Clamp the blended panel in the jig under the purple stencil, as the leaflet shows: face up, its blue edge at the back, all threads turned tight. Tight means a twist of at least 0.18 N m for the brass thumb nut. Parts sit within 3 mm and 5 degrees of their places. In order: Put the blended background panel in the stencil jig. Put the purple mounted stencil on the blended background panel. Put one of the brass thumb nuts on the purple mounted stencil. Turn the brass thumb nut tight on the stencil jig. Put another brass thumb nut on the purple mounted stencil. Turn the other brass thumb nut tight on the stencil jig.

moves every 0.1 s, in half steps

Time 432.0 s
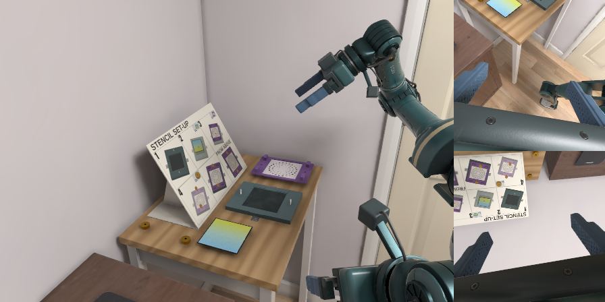C526 R541564444425564513483500401110e619576482 L541598340492568573600502509110e556610244

hold
R500496500e500496500 L500496500
R500486500e500486500 L500486500e500486500
R500472500e500472500 L500472500e500472500
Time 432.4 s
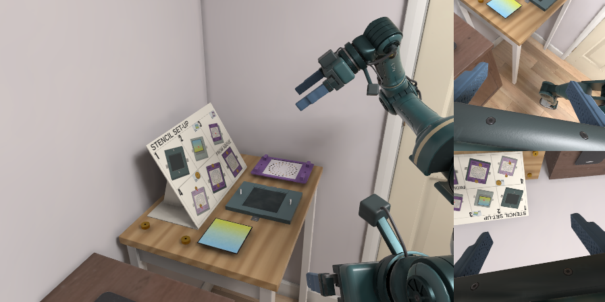C526 R541562444425564513483500401110e619574482 L541596340492568573600502509110e555608244

R500458500e509454499 L500460500e500460500
R500448500e520434496 L500450500e497452503
R501446498e520434496 L500446500e495450502
R501454498e507450498 L500454500e497454501
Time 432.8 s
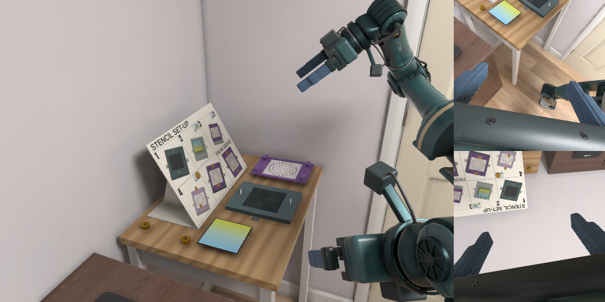C526 R541551444425564513483500401110e622562482 L541585340492568573600502509110e555599245

R498462499e500460500 L500460500e500460500
R497462501e498462499 L500462500e500462500
R500464500e497466501 L500464500e500464500
R500464500e500466500 L500464500e500464500
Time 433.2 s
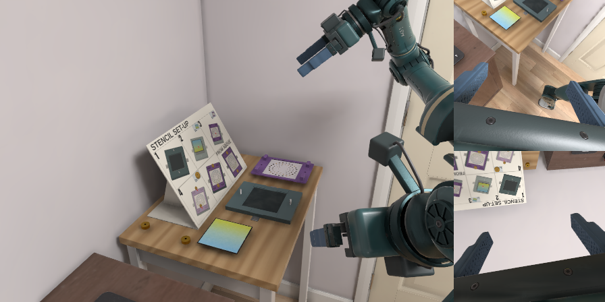C526 R541543445425564513483500401110e622553482 L541578340492568573600502509110e555590245

R500464500e500464500 L500464500e500464500
R500464500e502462501 L500464500e500464500
R500462500e500462500 L500464500e502464501
R500462500e491468501 L500464500e503462499
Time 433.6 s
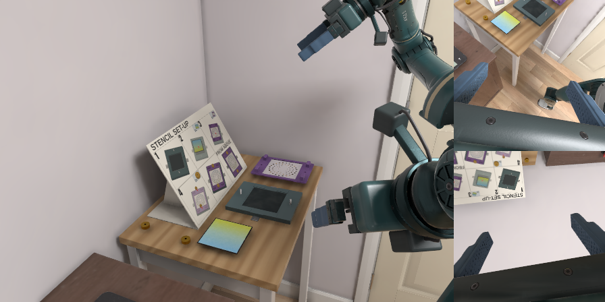C526 R541534445425564513483500401110e623545481 L541569340492568573600502509110e555582245

R500472500e477486505 L500470500e505466498
R500484500e475500504 L500482500e505478498
R500494500
hold
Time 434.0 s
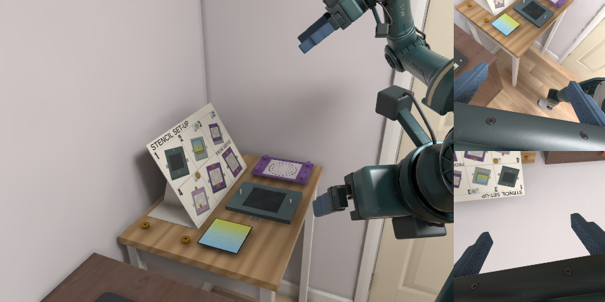C526 R541531444425564513483500401110e618544482 L541566340492568573600502509110e556577244

L500500500
hold
hold
R482518490494496500460 L498500499502494488475
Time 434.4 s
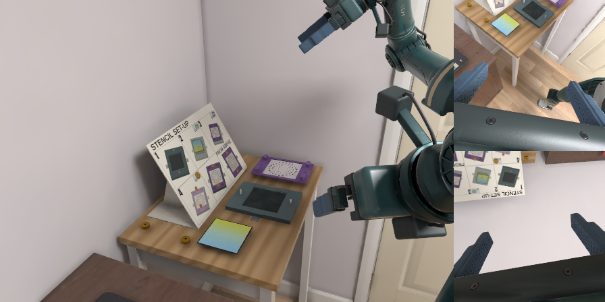C526 R540531444424564513483500401110e618544482 L541566340493568573600501509110e556577244

R461540478487490500460 L498500499505486474500
R440566465477488499460e437578498 L497502501509476456500
R431584455468488500460e439598487 L497506501510466440500
R436594453462492500460 L498510499511458425500
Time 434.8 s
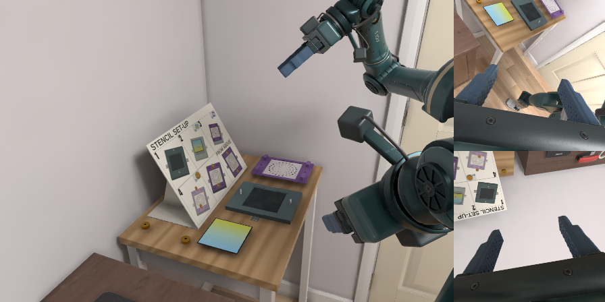C526 R527547436425565493492480402074e606560481 L541567340502564577589464528085e557579244

R444592453460496499467 L496514499512454415500
R455586459461502497500 L495518496510452410500
R464576464463508498500 L497522497508452410500
R471566469465512498500 L496524499508452410500
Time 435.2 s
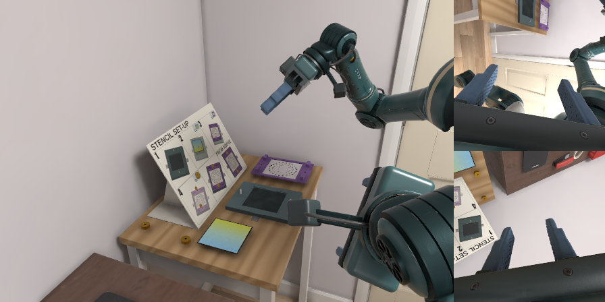C526 R519563428425562477490456411046e601582474 L540570340511555583541422546085e563583240

R474558472465514498500 L494528498506454407500
R477550475466516499500 L492532499507454405500
R479542480468518500500 L491534501507454405500
R481534483469520498500 L489536502509456406500
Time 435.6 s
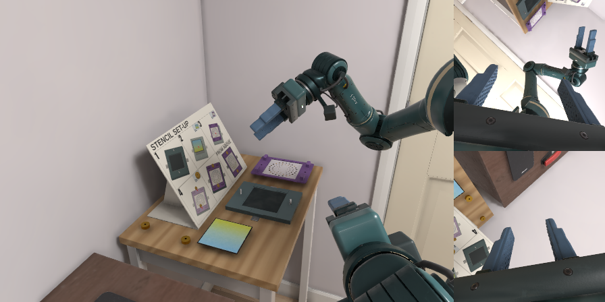C526 R513573422423556470480435427046e602595467 L539577340515540590464417543085e571588236

R480528485469520498500 L487538502508456408500
R479522487468522500500 L484540503510456408500
R481518487466522499500 L482542504513454407500
R480512489465524497500 L479544506517454408500
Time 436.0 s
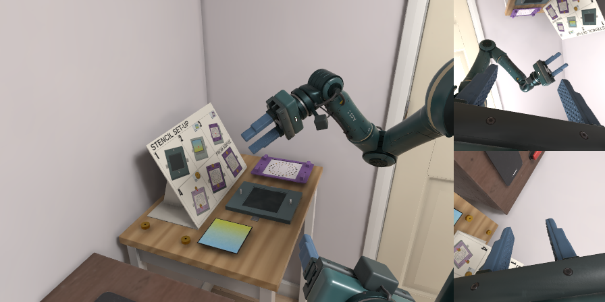C526 R508579418418549470468418453046e602604459 L535587341503523597405470510085e580591232

R480510491465526497500 L475546506520454412500
R482506492461526497500 L471548505525454415500e540522495
R482504492457526496500 L470548500529452417500e541522497
R482504492451528494500 L467550497532450420500e539518498
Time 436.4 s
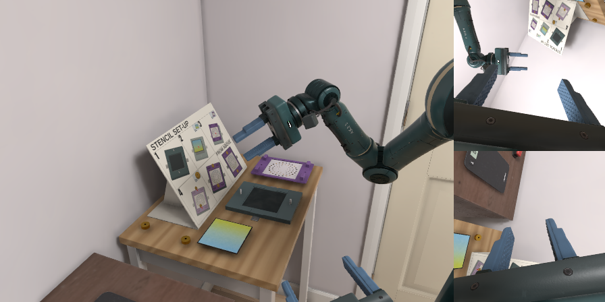C526 R504580416414543472459410487046e599612450 L528598341477509597409535476085e588595231

R484508492448530493500 L465550492534448425500e532514500
R486512491443532489500 L462554487537444430500e532520505
R487514489437534487500 L463556479539440435500
R490518486432534483500 L466558469542434440500
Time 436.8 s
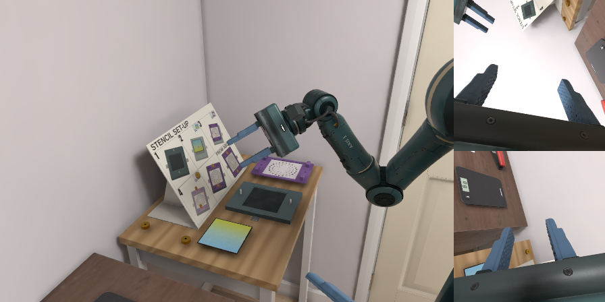C526 R501582414412539474453420538046e597619435 L521610338441505581455581462085e596599233

R493524483432532481500 L471564461540430444500
R496524486444526485500 L480570453539426448500
R499520489460520488500 L492576444536422451500e600578585
R500512494479510493500 L507572441531420458500e614574607
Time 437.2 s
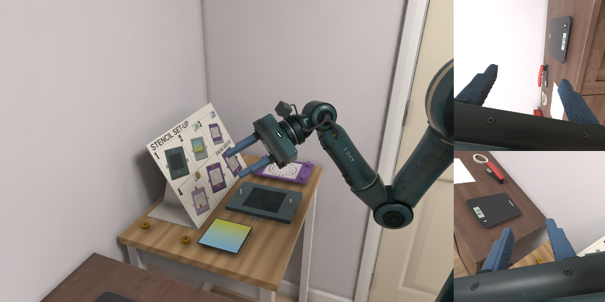C526 R500586411412539474455446572046e596624420 L518626327410517540508597478085e612613245

L520566441526424462500
R500500500498500499500 L524550453519438470500
L522534467511456480500
L513516481506476489500
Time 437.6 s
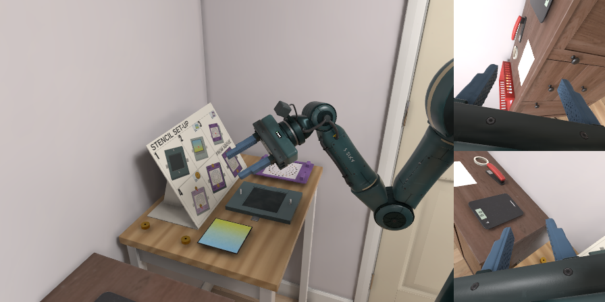C526 R500586411412539474455448573046e596624419 L523636319405532505532595498085e629621264

L504504493501490496500
hold
hold
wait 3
B501497498
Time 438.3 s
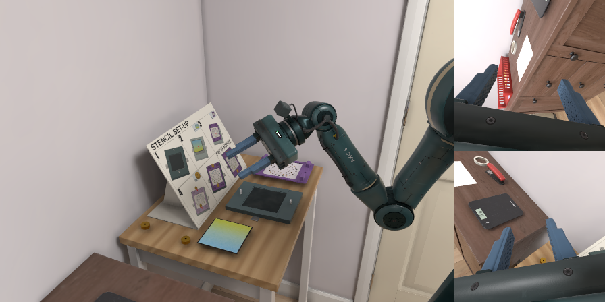C526 R500586411412539474455448572046e596624419 L524636318406533503533595499085e630622266

B503492495
B505488492
B506485490
B507481488
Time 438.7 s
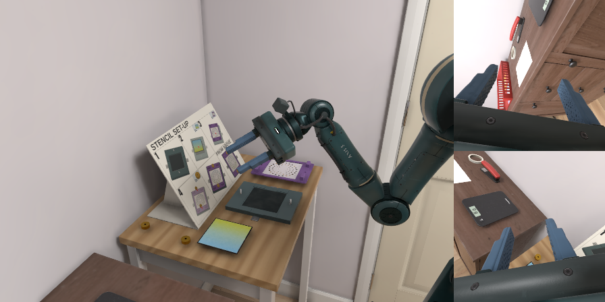C526 R500586418411539476457448573046e595624424 L521636325406533505533595499085e627622271

B508478485
L499500502 B509475483
B510472482
B511469480
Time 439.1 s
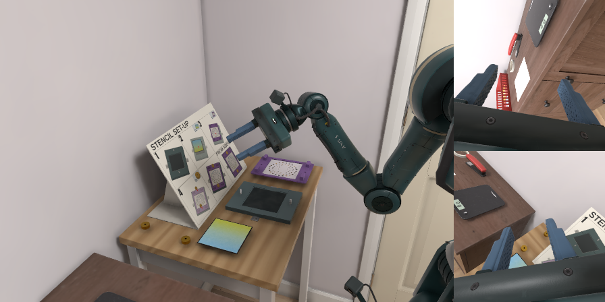C526 R500586433410539480460448575046e596624436 L517636339406533509532595497085e620622282

B512467478
B513466477
B513464476
B513462475
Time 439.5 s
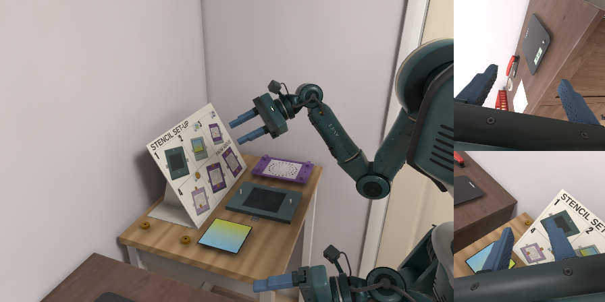C526 R502586459409539486466448578046e597624453 L512636364407533516532595495085e610622298

B514462475
B514462475
B514461474
B514461474
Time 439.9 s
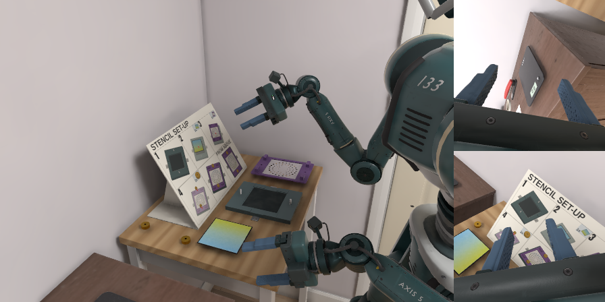C526 R505586482408539493471448580046e601624473 L509636387408533522532595493085e601622316

B514463475
B513464477
B512465477
B512467478
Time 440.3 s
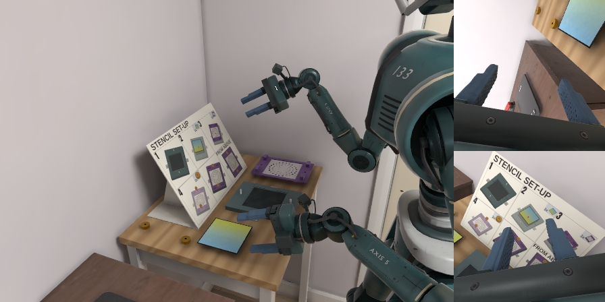C526 R511586510408539500478448582046e605624490 L507636415410533530531595490085e594622334

B511470480
B510472482
B509475483
B509478485
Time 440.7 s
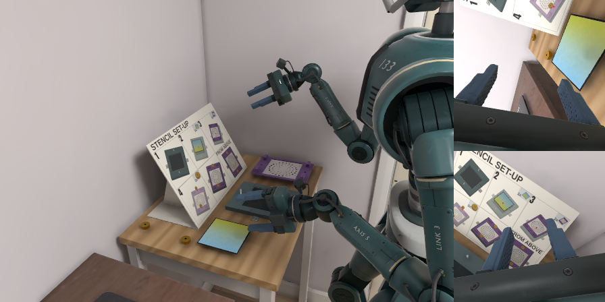C526 R517586529408539506483448583046e609624504 L507636434412533535530595488085e589622349

B507482488
B506485491
B504489493
B503493495
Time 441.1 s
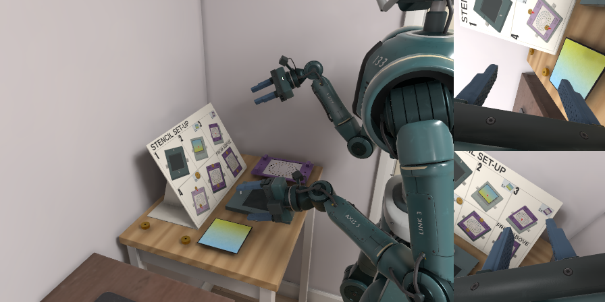C526 R520586540408539508485448584046e612624511 L507636445413533537530595487085e587622357

B501497497
hold
hold
hold
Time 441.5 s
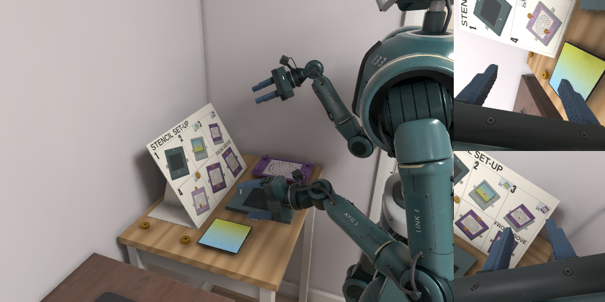C526 R521586541409539509486448584046e612624512 L508636446413533538530595487085e587622358

hold
hold
Le472498488
Le448494478
L500500500e442492478
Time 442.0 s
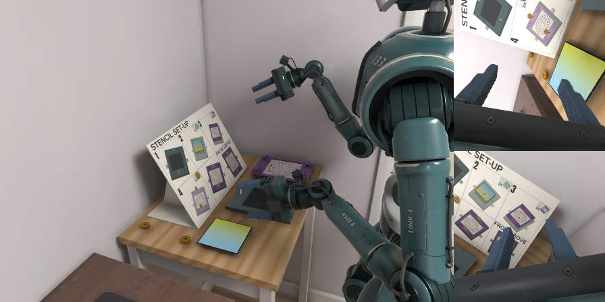C526 R521586541409539509486448584046e612624512 L508636446413532538530595487085e581621355

Le460494486
hold
hold
L500502500
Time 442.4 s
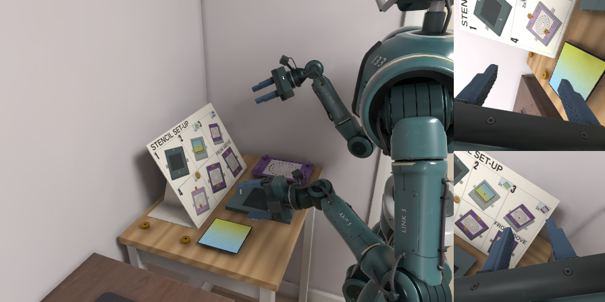C526 R521586541409539509486448584046e612624512 L508636446413532538530595487085e576620354

L502516501e520502505
L504534499e538504511
L506546500498502499500e554504516
L509554499e547504516
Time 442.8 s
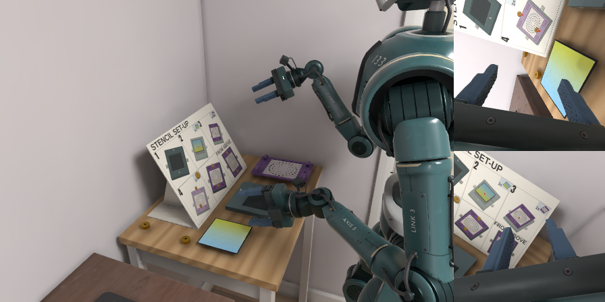C526 R521586541408539509486448584046e612624512 L509643446414533538530594486085e583621356

L511558499e519502506
L508558501498502499500e497502501
L501548503
L494536504e507506515
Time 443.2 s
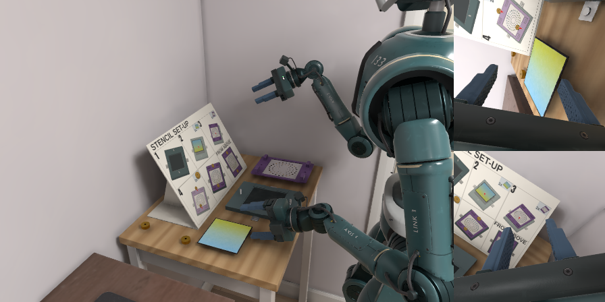C526 R521586541409539509486448584046e612624512 L510654446414534539530594485085e586622357

L487520506e510506520
L483508507e506506519
L483502507e504506518
L487500506e505506516
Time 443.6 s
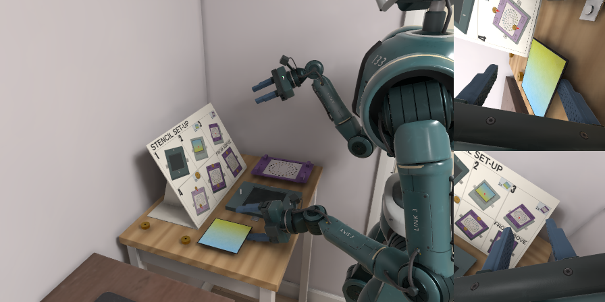C526 R521586541408539509486448584046e612624512 L507656448414534539530594485085e587623361

L492500504e503504510
hold
L497500501
hold
L497500501500500500460
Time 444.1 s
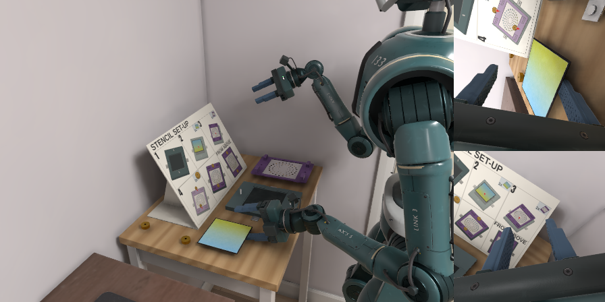C526 R521586541409539509486448584046e612624512 L506656448414534539530594485085e588624363

L500500500500500500460
L500500500500500500460
L500500500500500500460
L500500500500500500460
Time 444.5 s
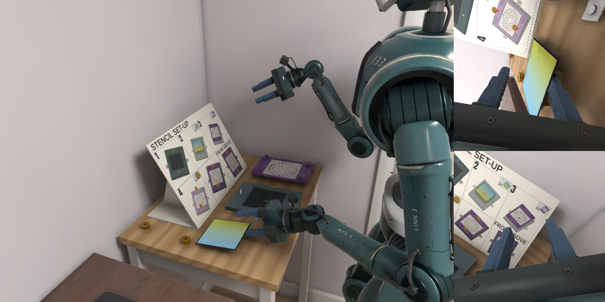C526 R521586541409539509486448584046e612624512 L506657448414534539531594485050e588624363

L500500500500500500460
L500500500500500500460
L500500500500500500464
hold
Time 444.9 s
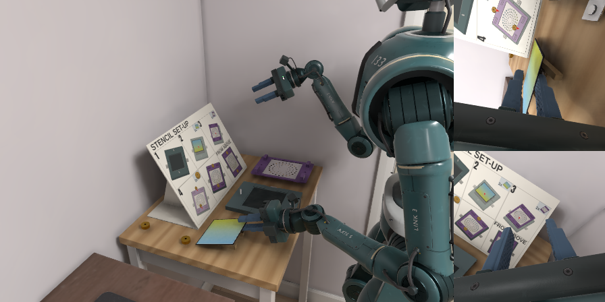C526 R521586541409539509486448584046e612624512 L506657448414534539531594485014e588624363

hold
hold
hold
hold
hold
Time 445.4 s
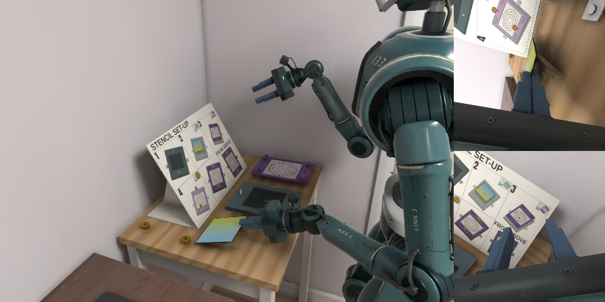C526 R521586541409539509486448584046e612624512 L506657448414534539531594485000e588624363

L500490500
L501478503e513498505
L506462508499504496500e512498502
L511450517497512490500
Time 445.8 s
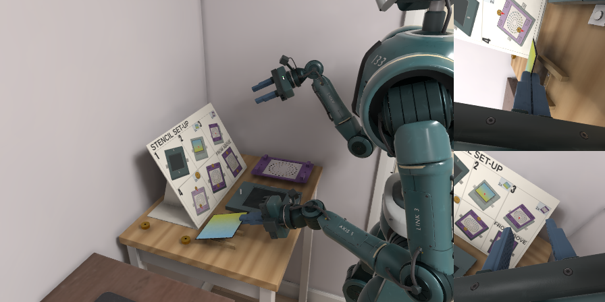C526 R521586541408539509486448584046e612624512 L506652449415535540532594484000e589623363

L517450531493524485500
L527456545488536479500
L533466552486546480500
L535476552484554484500e379474471
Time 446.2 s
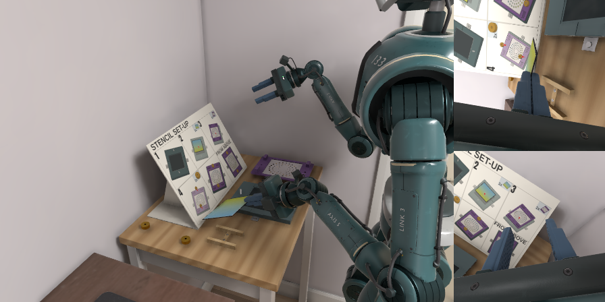C526 R521586541409539509486448584046e612624512 L512642458433549555538587469000e574622357

L534484550487558487500e378466475
L533488545492558493500e386458482
L535490546495560496500
L533494541498560499500
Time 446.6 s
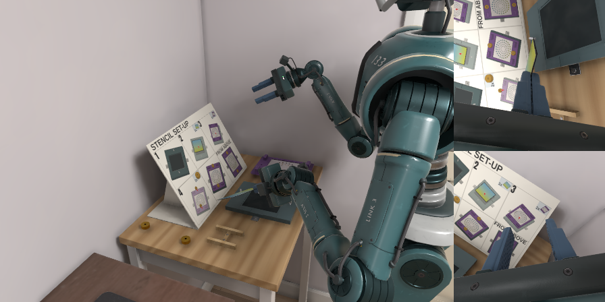C526 R521586541409539509486448584046e612624512 L519639468464557574525582448000e549613353

L529498538500560500500
L531500534500560500500
L528502529500558500500
L523502525500556500500
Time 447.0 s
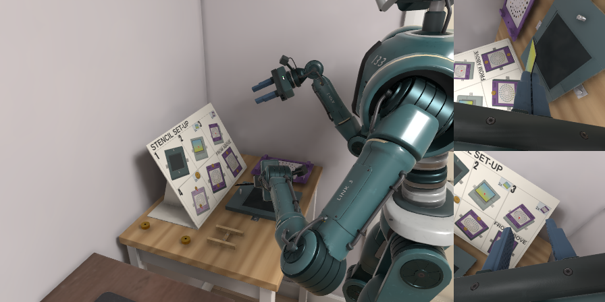C526 R521586541409539509486448584046e612624512 L526639475500557582500582443000e529601356

L519504519498552499500
L515506518498550499500e454466541
L514504515500542500500e484498535
L514502509503530499500e495506526
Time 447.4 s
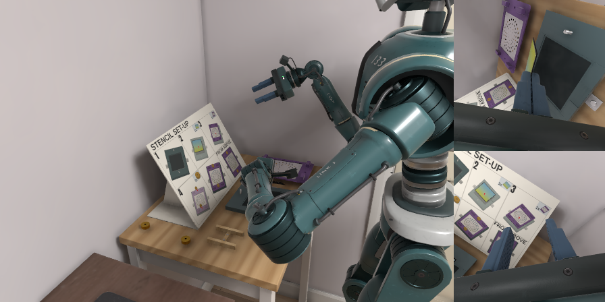C526 R521586541409539509486448584046e612624512 L530640479529558577480582446000e519593364

L507500504502516501500
L501500503500506500500
hold
hold
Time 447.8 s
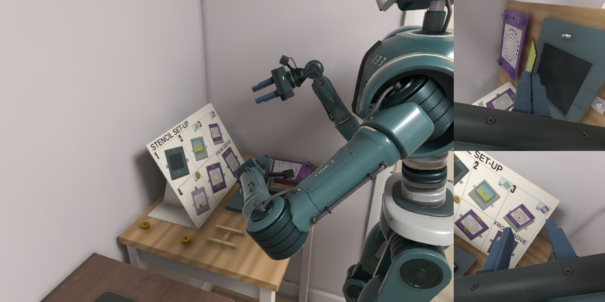C526 R521586541409539509486448584046e612624512 L530640480534557575476582448000e518593366

L498512499
L496526501
L493534502498500499500
L493534502
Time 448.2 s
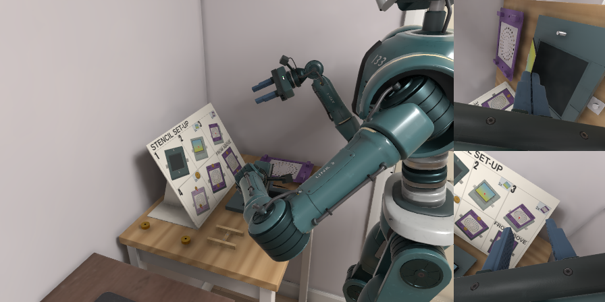C526 R521586541409539509486448584046e612624512 L530645480535557574477582448000e519595367

L496528501
L498518499
hold
hold
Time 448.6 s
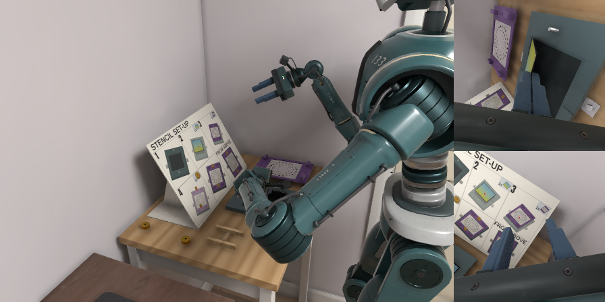C526 R521586541409539509486448584046e612624512 L529649480535558574477582447000e520597368

hold
L501500504499498502500
L501500509
L502500507
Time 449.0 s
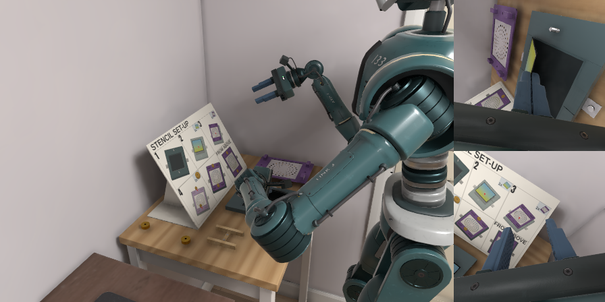C526 R521586541409539509486448584046e612624512 L529649480534558574476581447000e520597368

hold
hold
L501502504500498500525
hold
hold
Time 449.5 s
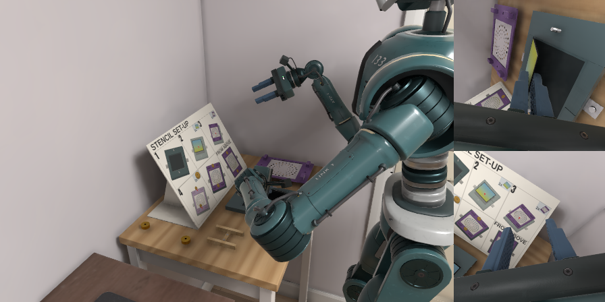C526 R521586541409539509486448584046e612624512 L529649481534558574477581447010e520597369

L500500500500500500500
hold
hold
L497506497497500503500
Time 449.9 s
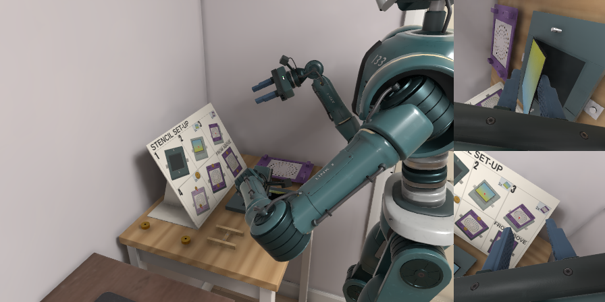C526 R521586541409539509486448584046e612624512 L530649481534558574477581447025e520597369

L496518492490500505500
L497528490483500507500
L497534490478502509500
L497538490475502511500
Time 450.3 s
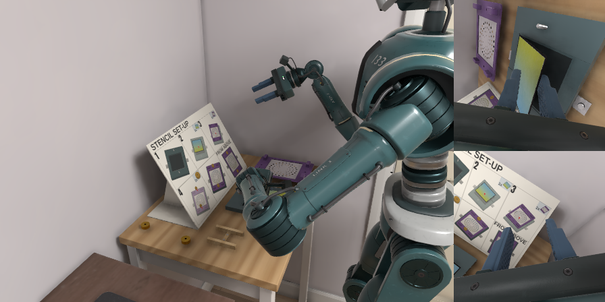C526 R521586541409539509486448584046e612624512 L529654479531568567472573438025e518595371

L496538492475500511500
L496532492480498510500
L495520490487500506500
L494508485
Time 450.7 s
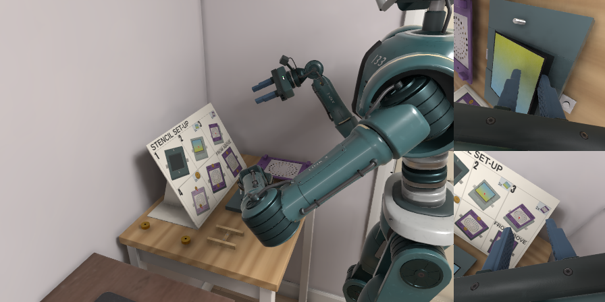C526 R521586541409539509486448584046e612624512 L528661477526579556468562428025e517594375

L493502485497500501500
L493490483e493486485
L490474480
L490460480
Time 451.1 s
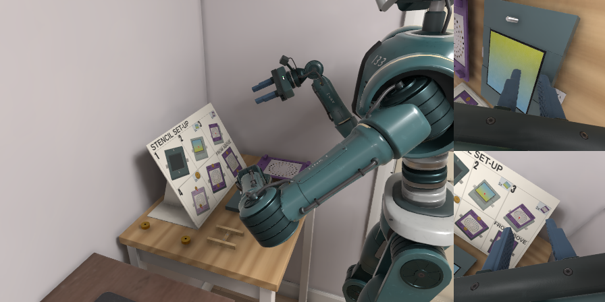C526 R521586541409539509486448584046e612624512 L526659473526579555468561427025e515592372

L493452485
L493458496503502503500
L490474511511504512500
L485478533521510526500
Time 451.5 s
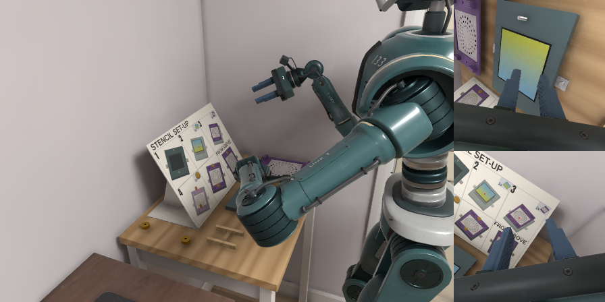C526 R521586541408539509486448584046e612624512 L524650472523578557464562430025e514588368

L476468551532516543500
L472454564543520555500
L472440571548522563500
L479428569551524568500
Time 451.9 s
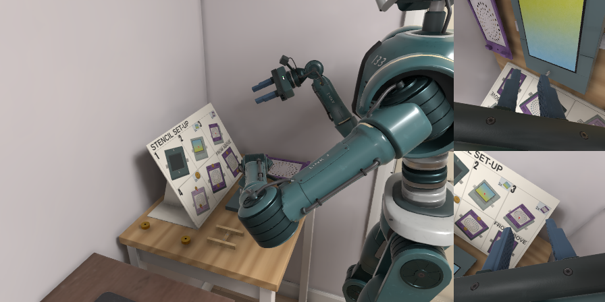C526 R521586541409539509486448584046e612624512 L518641485505564577432558456025e515591370

L487418563550524570500
L498412556550524570500
L509406548549522572500
L521406537547522573500
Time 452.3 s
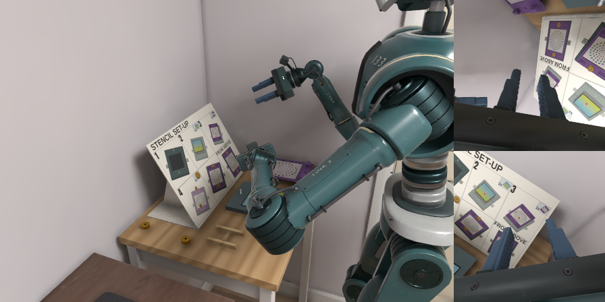C526 R521586541409539509486448584046e612624512 L517622498495531595404523488025e519597372

L531406527547522573500
L540410520544522574500
L551416511544520574500
L558424503542520576500
